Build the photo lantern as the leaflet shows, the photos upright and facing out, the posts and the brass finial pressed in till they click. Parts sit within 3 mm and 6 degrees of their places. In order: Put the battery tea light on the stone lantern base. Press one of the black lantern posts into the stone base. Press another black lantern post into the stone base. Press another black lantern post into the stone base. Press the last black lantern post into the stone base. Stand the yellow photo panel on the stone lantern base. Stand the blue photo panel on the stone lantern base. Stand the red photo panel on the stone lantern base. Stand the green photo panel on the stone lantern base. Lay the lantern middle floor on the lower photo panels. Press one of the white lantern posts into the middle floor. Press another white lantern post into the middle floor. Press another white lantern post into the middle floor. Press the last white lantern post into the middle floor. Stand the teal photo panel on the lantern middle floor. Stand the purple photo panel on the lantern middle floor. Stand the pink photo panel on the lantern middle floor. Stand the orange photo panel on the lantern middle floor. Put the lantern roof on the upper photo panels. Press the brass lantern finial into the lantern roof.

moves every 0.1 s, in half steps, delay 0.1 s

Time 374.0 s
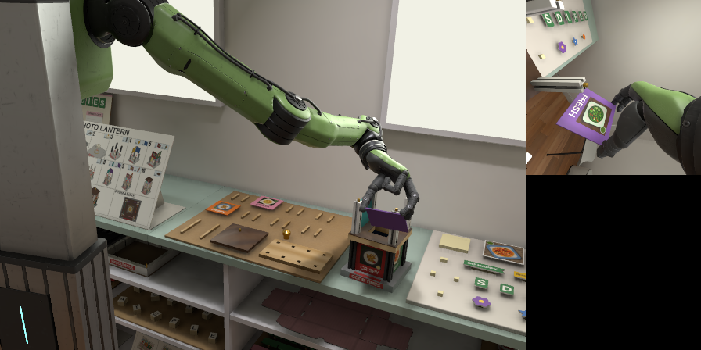C521 R571610490462565434583492444079t515497625i524595625m506588625r490542559e513558493

R520472529511502493500
R519466527510500495500
R522462530511500493500
R524462535513500492500
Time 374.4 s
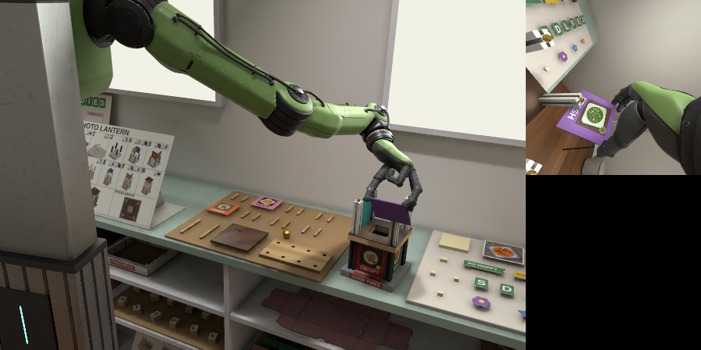C521 R575605497464571440581493442079t515497625i524595625m506588625r490542559e515554496

R527466540516500488500
R530472543519498487500
R530482545521498486500
R531488548523500486500
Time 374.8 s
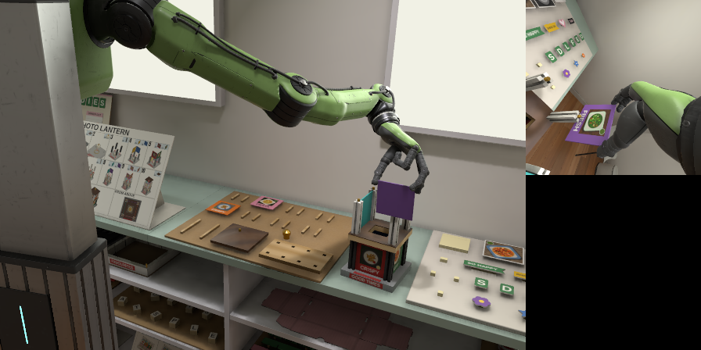C521 R582598506470581450581493442079t515497625i524594625m506588625r490542559e517550500

R528492551523500486500
R522490555523500486500
R507484571521500486500
R492478585522498484500
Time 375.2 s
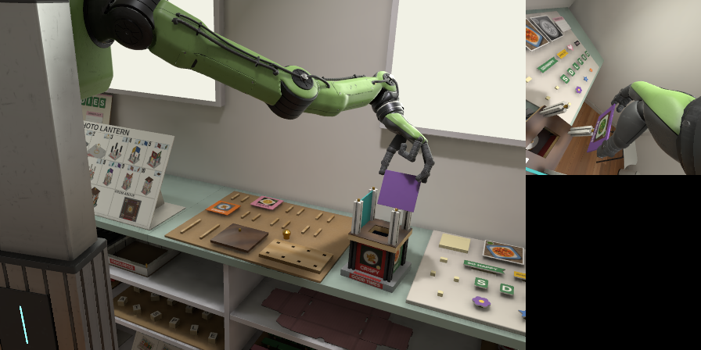C521 R587597518478591464580496440079t515497625i524595625m506588625r490542559e517548506

R488484578519498487500
R494494559516500490500
R498500531510500495500
hold
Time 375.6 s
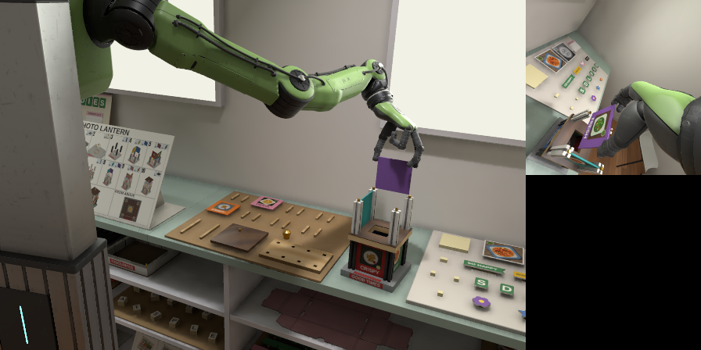C521 R585594533487596477580496440079t515497625i524595625m506588625r490542559e516550509

hold
hold
hold
hold
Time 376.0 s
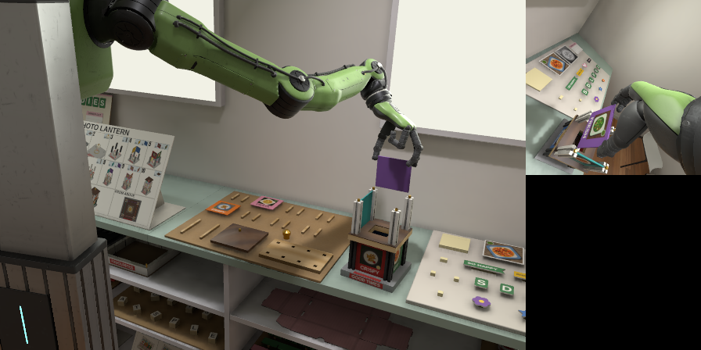C521 R586594533487596477580497441079t515497625i524595625m506588625r490542559e516550509

R500500500
R501500498
hold
hold
